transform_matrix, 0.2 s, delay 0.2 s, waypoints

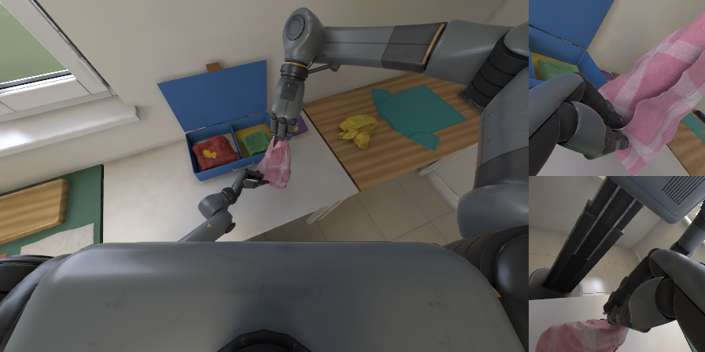R 440 -63 359, -6 2 -100, -95 31 7, 0, tips 13 42 124, 24 48 124, 6 53 126, -13 48 121. L 410 -4 133, 10 -95 -29, -99 -11 0, 0, tips 15 -39 124, 24 -51 125, 6 -49 125, -13 -47 121. Base. Head 0 63. Camera 114 0 745, 45 0 -89, 0 -100 0
right matrix: -0.314 -0.948 -0.062 0.440 -0.950 0.313 0.024 -0.063 -0.003 0.066 -0.998 0.359; gripper: 0.000; thumb: 0.013 0.042 0.124; index: 0.024 0.048 0.124; middle: 0.006 0.053 0.126; ring: -0.013 0.048 0.121
left matrix: 0.028 -0.994 0.102 0.410 -0.286 -0.106 -0.952 -0.004 0.958 -0.003 -0.287 0.133; gripper: 0.000; thumb: 0.015 -0.039 0.124; index: 0.024 -0.051 0.125; middle: 0.006 -0.049 0.125; ring: -0.013 -0.047 0.121
base: 0.000 0.000 0.000
head: -0.002 1.099

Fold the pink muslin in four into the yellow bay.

right matrix: -0.274 -0.961 -0.032 0.462 -0.962 0.273 0.010 -0.084 -0.001 0.033 -0.999 0.352; thumb: 0.021 0.075 0.108; index: 0.022 0.030 0.115; middle: 0.006 0.039 0.119; ring: -0.013 0.047 0.121
left matrix: 0.086 -0.987 0.137 0.414 -0.505 -0.162 -0.848 0.018 0.859 0.004 -0.512 0.158; gripper: 0.001; thumb: 0.021 -0.073 0.108; index: 0.022 -0.030 0.115; middle: 0.006 -0.040 0.119; ring: -0.012 -0.047 0.121
head: -0.011 1.096
